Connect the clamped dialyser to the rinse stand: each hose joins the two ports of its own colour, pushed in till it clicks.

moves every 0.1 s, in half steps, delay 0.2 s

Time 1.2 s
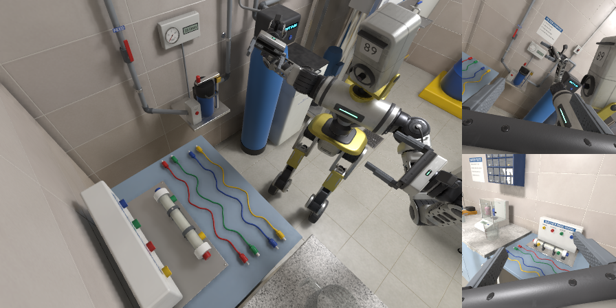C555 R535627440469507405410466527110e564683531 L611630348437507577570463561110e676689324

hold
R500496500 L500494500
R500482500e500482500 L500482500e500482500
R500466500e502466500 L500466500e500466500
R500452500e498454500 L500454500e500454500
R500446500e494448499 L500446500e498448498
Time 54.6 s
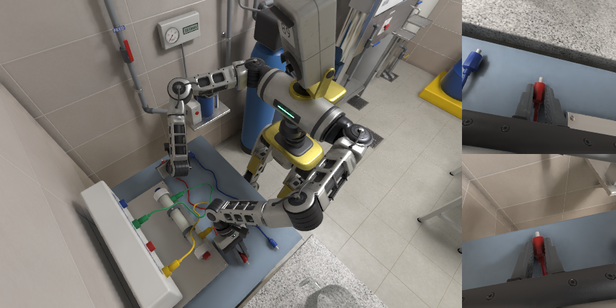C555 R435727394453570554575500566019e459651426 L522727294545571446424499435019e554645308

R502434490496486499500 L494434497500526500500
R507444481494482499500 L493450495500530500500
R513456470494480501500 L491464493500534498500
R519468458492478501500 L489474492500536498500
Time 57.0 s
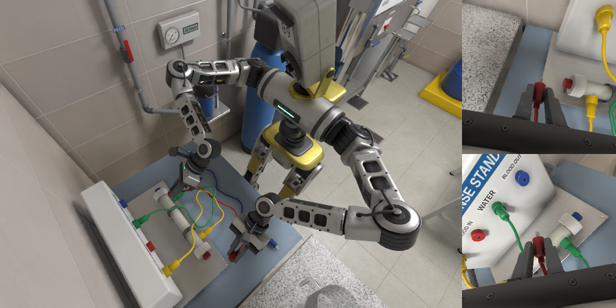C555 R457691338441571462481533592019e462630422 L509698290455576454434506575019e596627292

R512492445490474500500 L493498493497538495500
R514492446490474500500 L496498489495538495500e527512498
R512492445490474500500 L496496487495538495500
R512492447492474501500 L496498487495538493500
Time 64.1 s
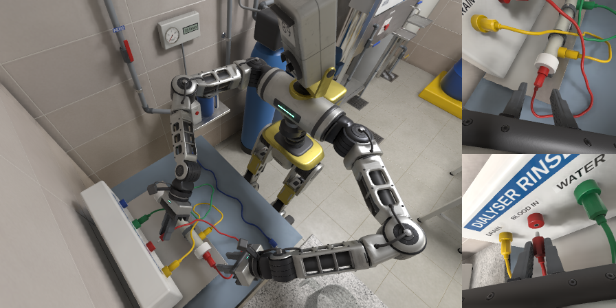C555 R456691303467562429442546567019e466638411 L503702288432571517554534577040e609643290

L526484500511464494500
L526484500511462492500
L526484500511462492500
L524484500509464493500
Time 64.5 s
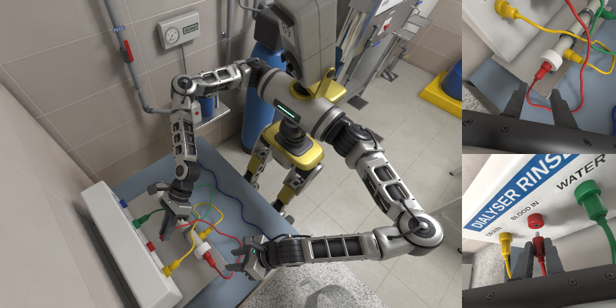C555 R456691303467562429442546567019e466637411 L508699288432573505536528589040e615637291

L522488499509468495500
L518490501507474495500
L512494500505482497500
L506496501
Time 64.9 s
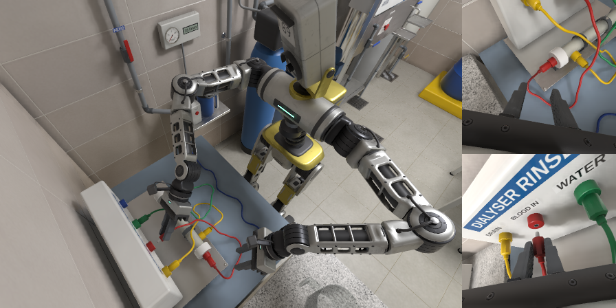C555 R456691303467562429442546567019e466637411 L514695288437577491509519598040e618634293

hold
hold
hold
R496500497
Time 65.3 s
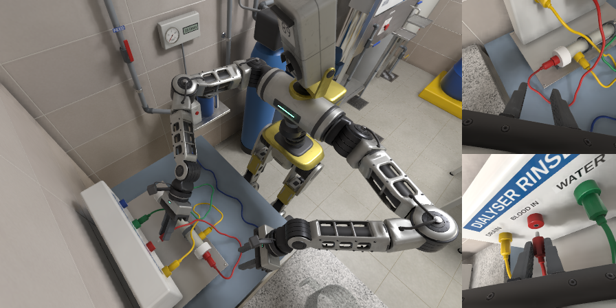C555 R456691303467562429442546567019e466637411 L516694288439578488502517599040e619634293

R493500495
R487500490
R484500487
R482500483
R481500481
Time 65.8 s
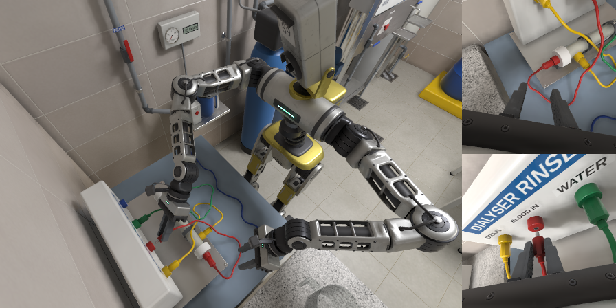C555 R455691302467562429442546567019e467638410 L516694288439578488502517599040e619634293

R475500480
R469500475
R469502475
R469502475
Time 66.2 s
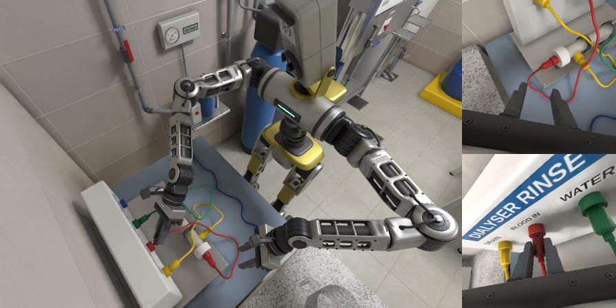C555 R452691300468563429442546567019e468639408 L516694289438578488502517598040e619634293

hold
hold
hold
R487500490
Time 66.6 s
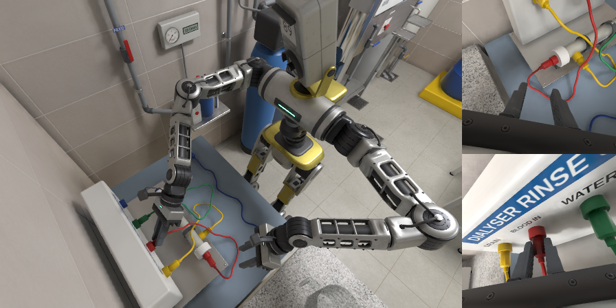C555 R451691299468564430442546568019e469639407 L516694289438578488502517598040e619634293

R500500502
R504500503
R504500503
hold
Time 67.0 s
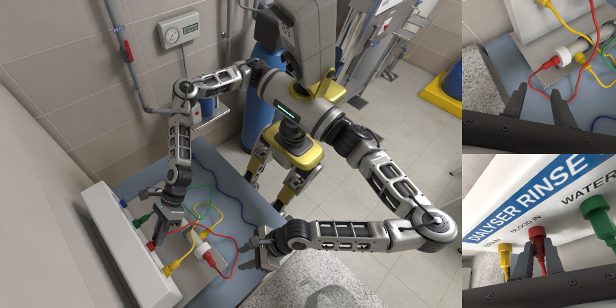C555 R451691299467562429442546567019e468639408 L515694288439578488502517599040e619634293

L500500500
hold
L502500502500494500500
R502500502500500500514 L505502505502488500500e502494500
R501496504 L511502508502478502500
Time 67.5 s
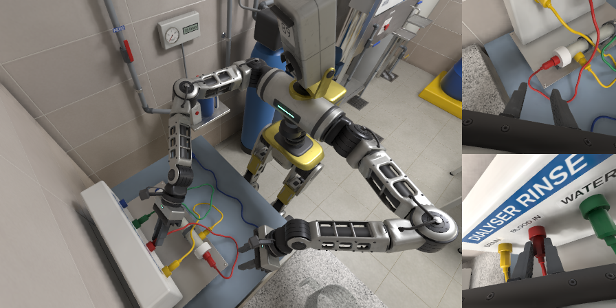C555 R451691299467562429442546567019e468639408 L515694288439578488502517599040e619634293

R503492505500500500507 L515502506499470504500
R504478511 L517504509499464504500
R509462520500502500500 L517504509501462504500
R515452537502506500500e490458529 L517502509501460504500
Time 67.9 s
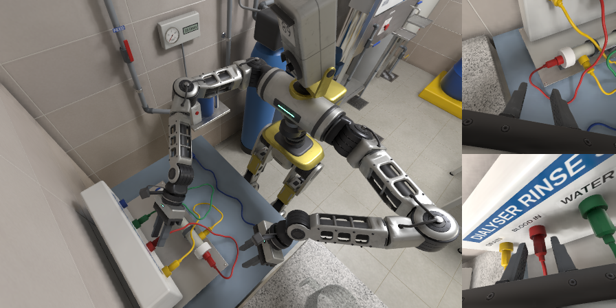C555 R452690300467562429442546567040e467638409 L518695289440577477484516597040e620634293

R525454550504510501500e489452535 L519504511501460504500e484500498
R530466569506516499500e488456541 L521504511501462504500e478496497
R532480582508522499500e490462539 L519502509501462504500
R527492587510528498500 L521506509502462502500
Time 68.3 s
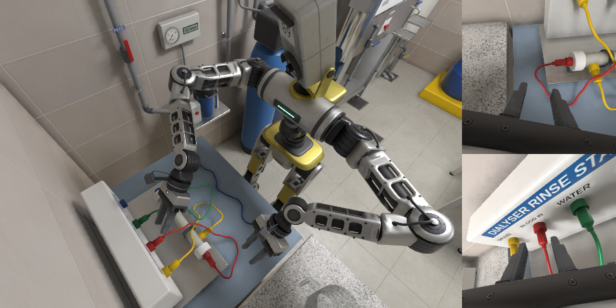C555 R456681308463563432446545571040e465631414 L522696291447575462456515589040e618635292

R521500588512530498500 L521506511502460502500
R511506585512532498500 L521504511499460504500
R504512581512534498500 L521504511499462504500
R500516579512534498500 L521506511501462504500
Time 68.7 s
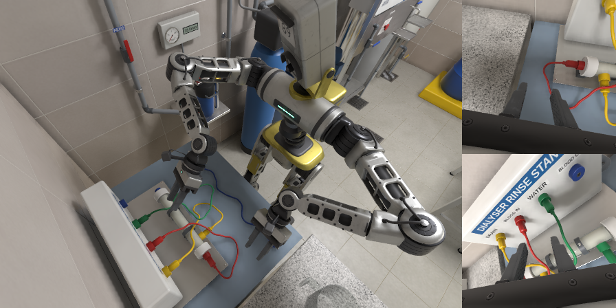C555 R461679327451568445462540583040e463624422 L526696293458575448433513573040e612635291

R500516579512534498500e501486508 L521506511501462504500e458496500
R500518579515534496500e501486508 L522508514502462502500
R500516579515534496500e501490508 L522510514500462502500
R500516579512534498500e498494510 L520512513499460504500
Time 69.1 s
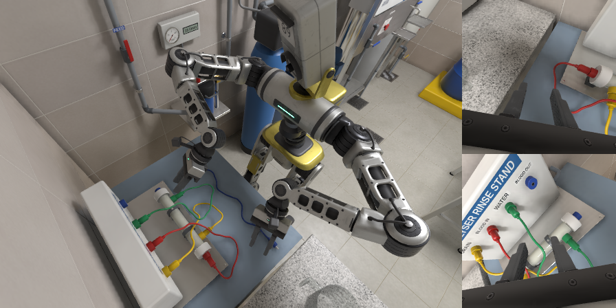C555 R462682344441573464484533593040e463622425 L531697296471574439415510552040e604635291

R500516579512534498500 L522514514501460504503
R502520579512532498500 L522514514501462504500
R504526580512532498503 L522516514502462502500
R504532580512534498500 L522516514502462502500
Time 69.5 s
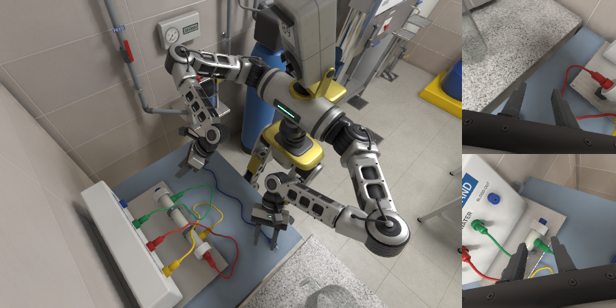C555 R462685358437576483505526597040e463620427 L535700298486573433404508528043e595637291

R502538579514534498500 L522514515499462504500e467510505
R504540578515534496500e493516505 L522514515499462504500e465498507
R506540578513534496503e493516509 L522514515501462504503e465490507
R506542578512532498500 L522516515501462504500e475500506
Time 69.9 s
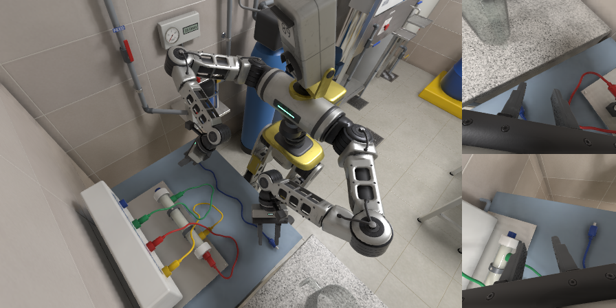C555 R463692378437577509532515594043e461623429 L540703302505573432400504497043e588640292

R506544578512532498500 L522518517501462504500e477506507
R505550576512532498500 L522520517502462502500e477504507
R505554574510532498500 L522522517502462502500e474494508
R505552561510526498500 L520524517502466502500e479498507
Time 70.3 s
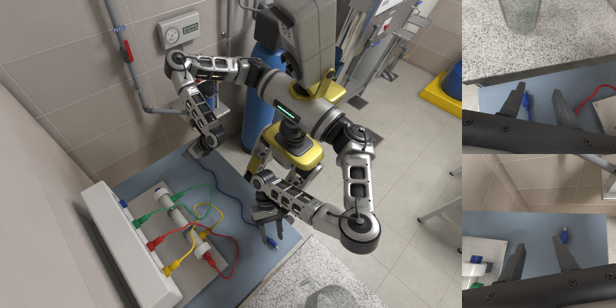C555 R464701394444577530554506584046e459628432 L545707305522574437405502470046e582640293

R505542547508520499500 L516520513499470504500
R504524527504512499500 L511514508500480502500
R500510510 L505508505500490500500
hold
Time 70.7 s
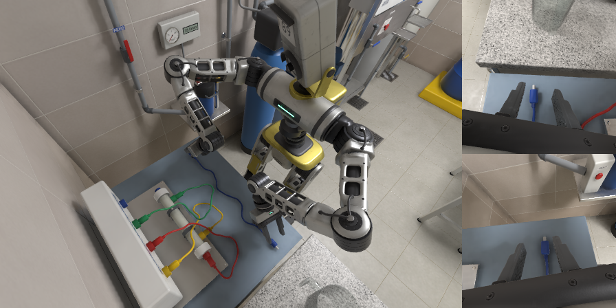C555 R465711406451575545568500574046e458634434 L549711308535575444415500448046e578640294

hold
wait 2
R500512502500500500497 L500512498500500500497
R498524502500500500493 L500526498500500500493
R495540503 L501540496
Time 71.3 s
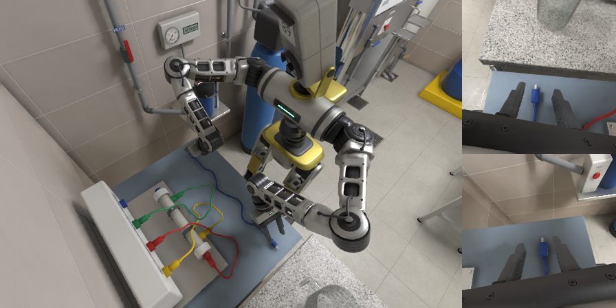C555 R465712407452575545568500573046e457635435 L549712309536575445416500446046e578641294

R495550505e498544500 L501548496
R495550503e498548502 L501550496
R498544502e500540500 L498544498e496516499
R500534502e500530500 L500534498e493514503
